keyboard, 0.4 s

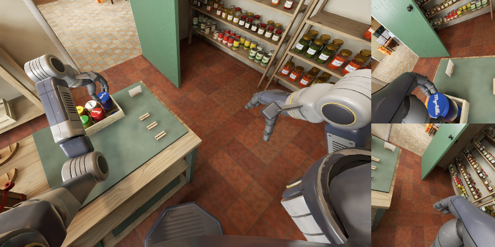R 215 380 269, 0 100 0, -18 0 98, 96, tips 15 -12 123, 21 106 124, 4 106 125, -13 107 122, -28 104 102. L -356 480 473, 0 100 -1, -9 -1 -100, 45, tips 14 -16 124, 24 -77 125, 6 -75 125, -10 -42 56, -22 -41 51. Base. Camera 1429, 0 83 56, 100 0 0

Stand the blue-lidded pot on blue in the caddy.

L> a4 w8 x15
